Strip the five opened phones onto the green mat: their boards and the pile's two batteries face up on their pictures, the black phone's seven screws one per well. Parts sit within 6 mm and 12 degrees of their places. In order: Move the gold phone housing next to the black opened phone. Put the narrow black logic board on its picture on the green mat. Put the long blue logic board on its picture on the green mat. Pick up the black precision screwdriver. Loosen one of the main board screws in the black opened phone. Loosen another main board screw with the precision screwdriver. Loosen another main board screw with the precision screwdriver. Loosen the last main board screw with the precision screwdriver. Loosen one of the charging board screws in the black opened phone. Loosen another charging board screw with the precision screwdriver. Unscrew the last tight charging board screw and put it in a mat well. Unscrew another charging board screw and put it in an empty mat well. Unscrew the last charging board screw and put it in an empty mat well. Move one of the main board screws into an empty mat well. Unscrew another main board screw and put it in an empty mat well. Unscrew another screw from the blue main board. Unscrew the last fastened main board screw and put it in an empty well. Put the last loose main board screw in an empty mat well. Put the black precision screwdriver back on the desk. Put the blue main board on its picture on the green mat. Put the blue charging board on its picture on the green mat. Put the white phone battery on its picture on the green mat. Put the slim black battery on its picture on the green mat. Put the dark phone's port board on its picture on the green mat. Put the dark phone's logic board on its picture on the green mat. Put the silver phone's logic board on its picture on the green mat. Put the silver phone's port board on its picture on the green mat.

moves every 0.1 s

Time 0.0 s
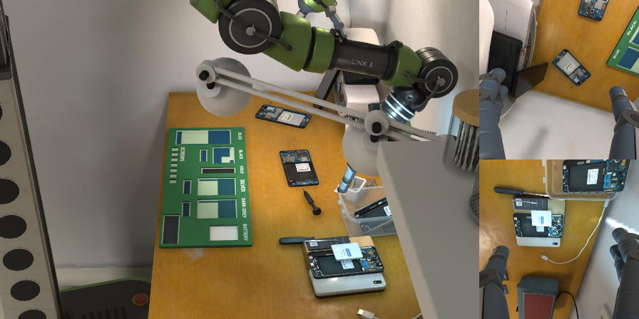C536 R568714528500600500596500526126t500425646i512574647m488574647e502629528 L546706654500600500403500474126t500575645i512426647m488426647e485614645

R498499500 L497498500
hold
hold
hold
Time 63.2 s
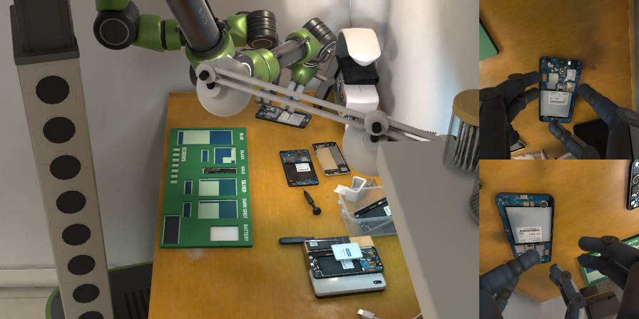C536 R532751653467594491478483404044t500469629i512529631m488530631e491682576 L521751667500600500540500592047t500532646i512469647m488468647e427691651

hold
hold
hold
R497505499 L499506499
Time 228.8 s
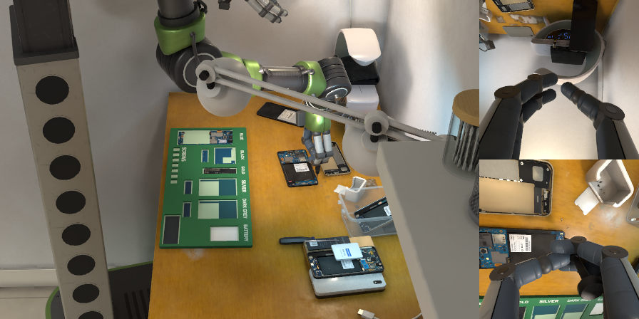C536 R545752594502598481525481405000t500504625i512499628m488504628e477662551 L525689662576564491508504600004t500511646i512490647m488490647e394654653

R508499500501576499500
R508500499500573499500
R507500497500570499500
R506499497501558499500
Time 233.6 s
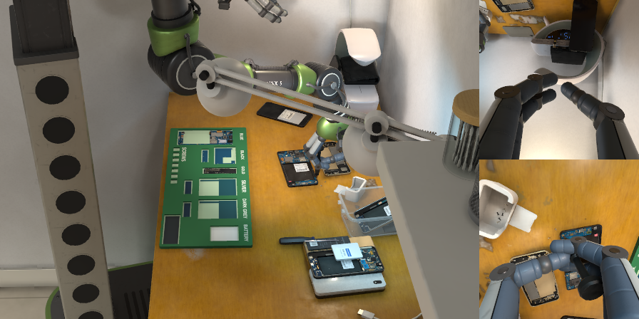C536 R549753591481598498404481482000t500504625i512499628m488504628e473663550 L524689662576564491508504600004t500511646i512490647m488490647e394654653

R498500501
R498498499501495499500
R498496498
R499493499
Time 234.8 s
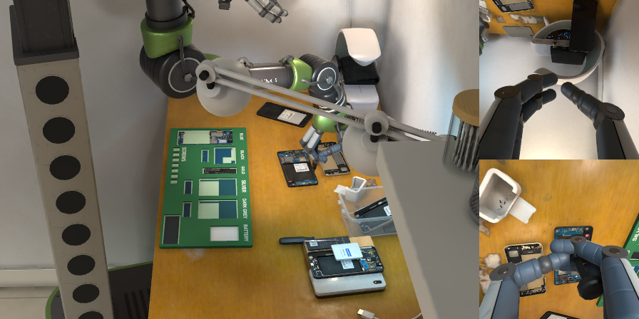C536 R546748591483598496405482475000t500504625i512499628m488504628e470663548 L525689662576564491508504600004t500511646i512490647m488490647e394654653

R443496504488509495500
R435498504486510494500
R433499504485511494500
R433500504485511494500
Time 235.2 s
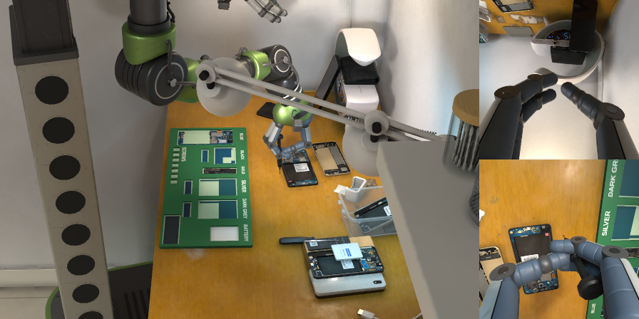C536 R524748593489598481402486489000t500504625i512499628m488504628e460663540 L524689662577564491508504600004t500511646i512490647m488490647e394654653

R433500504485511495500
R433501504486511497500
R432501503487509498500
R432501503488508500500
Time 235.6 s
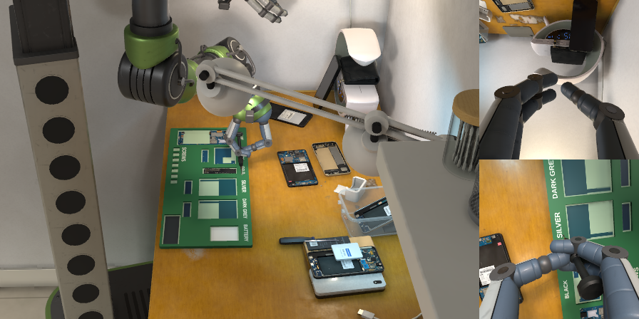C536 R502748594491594467400491502000t500504625i512499628m488504628e462663537 L524689662576564491508504600004t500511646i512490647m488490647e394654653

R432501504488507501500
R432501503489507502500
R432500503489506502500
R433501503489506502500
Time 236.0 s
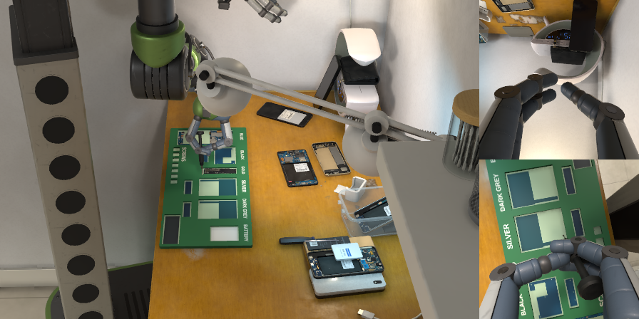C536 R479748594488589456401492510000t500504625i512499628m488504628e465663541 L524689662576564491508504600004t500511646i512490647m488490647e394654653

R444504502491505502500
R459508502493504503500
R476509501496503503500
R489509501
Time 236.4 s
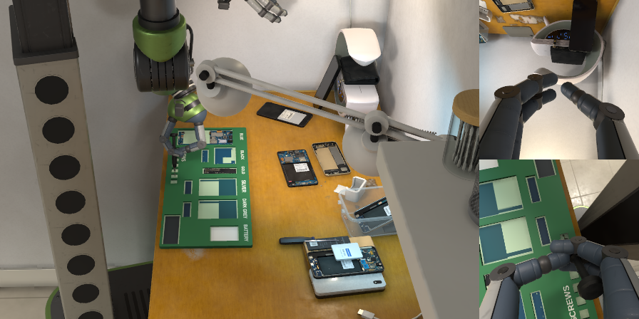C536 R466750595485585450401492515000t500504625i512499628m488504628e465663548 L524689662577564491508504600004t500511646i512490647m488490647e394654653

hold
hold
hold
hold
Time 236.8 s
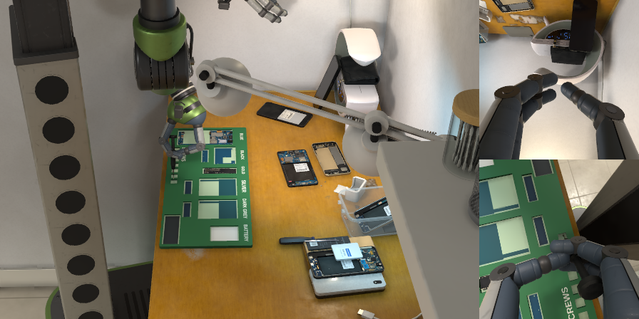C536 R466751595484585450402491516000t500504625i512499628m488504628e464663549 L524689662576564491508504600004t500511646i512490647m488490647e394654653

R499504500
R499507500
R501509500
R502508500
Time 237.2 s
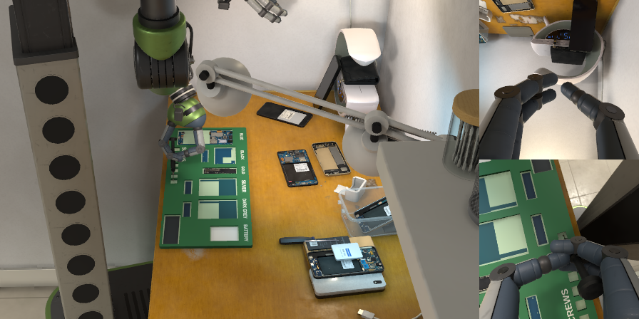C536 R466753595484585450402491516000t500504625i512499628m488504628e464663551 L524689662576564491508504600004t500511646i512490647m488490647e394654653

R504505500
R505502499
R505500499
R504500499
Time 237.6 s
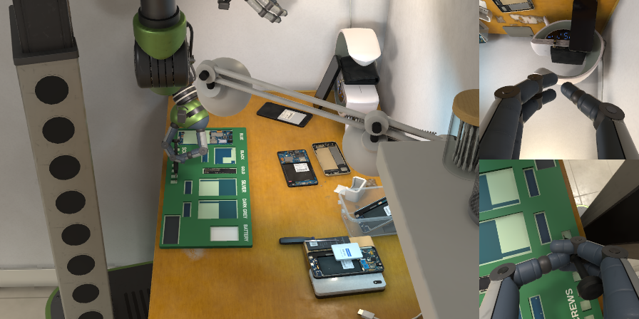C536 R467754595484585450402491516000t500504625i512499628m488504628e464663551 L524689662576564491508504600004t500511646i512490647m488490647e394654653

R503499500
R503499500
R503497500
R503495499
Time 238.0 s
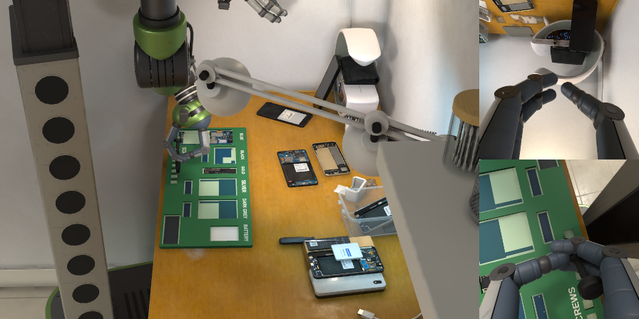C536 R468754595484585450402491516000t500504625i512499628m488504628e464663551 L524689662576564491508504600004t500511646i512490647m488490647e394654653

R503492499
R503491499
R502493500
hold
